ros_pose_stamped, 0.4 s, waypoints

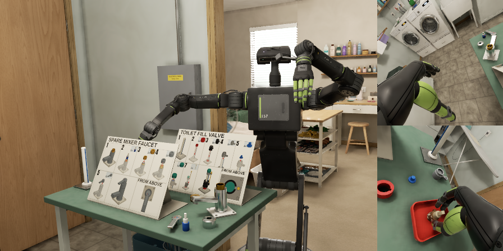R 416 -700 50, 0 0 -100, 56 -83 0, 29, tips 15 25 124, 24 68 126, 6 69 125, -10 41 62, -22 40 57. L 568 162 421, 0 0 -100, -100 0 0, 96, tips 15 12 123, 21 -106 124, 4 -106 125, -13 -107 122, -28 -104 102. Base. Camera 2062 265 572, -92 -36 -16, -35 93 -5
right_pose: {position: {x: 0.4159, y: -0.7003, z: 0.0495}, orientation: {x: -0.956, y: -0.292, z: 0.000, w: 0.001}}
right_gripper: {position: 0.0286}
right_thumb: {thumb_x: 0.0149, thumb_y: 0.0250, thumb_z: 0.1243}
right_index: {index_x: 0.0241, index_y: 0.0685, index_z: 0.1255}
right_middle: {middle_x: 0.0060, middle_y: 0.0686, middle_z: 0.1248}
right_ring: {ring_x: -0.0099, ring_y: 0.0412, ring_z: 0.0617}
right_little: {little_x: -0.0219, little_y: 0.0399, little_z: 0.0571}
left_pose: {position: {x: 0.5681, y: 0.1616, z: 0.4214}, orientation: {x: 0.707, y: -0.707, z: -0.001, w: 0.000}}
left_gripper: {position: 0.0960}
left_thumb: {thumb_x: 0.0151, thumb_y: 0.0120, thumb_z: 0.1231}
left_index: {index_x: 0.0211, index_y: -0.1056, index_z: 0.1242}
left_middle: {middle_x: 0.0040, middle_y: -0.1062, middle_z: 0.1253}
left_ring: {ring_x: -0.0125, ring_y: -0.1069, ring_z: 0.1215}
left_little: {little_x: -0.0281, little_y: -0.1044, little_z: 0.1022}
base: {forward: 0.0000, left: 0.0000, turn_left: 0.000}

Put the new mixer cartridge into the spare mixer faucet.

right_pose: {position: {x: 0.4161, y: -0.7005, z: 0.0836}, orientation: {x: -0.956, y: -0.293, z: 0.000, w: 0.001}}
right_thumb: {thumb_x: 0.0147, thumb_y: 0.0252, thumb_z: 0.1243}
right_index: {index_x: 0.0240, index_y: 0.0686, index_z: 0.1255}
right_middle: {middle_x: 0.0060, middle_y: 0.0687, middle_z: 0.1248}
right_ring: {ring_x: -0.0098, ring_y: 0.0410, ring_z: 0.0647}
right_little: {little_x: -0.0208, little_y: 0.0395, little_z: 0.0591}
left_pose: {position: {x: 0.5686, y: 0.1612, z: 0.4212}, orientation: {x: 0.707, y: -0.707, z: -0.001, w: 0.000}}
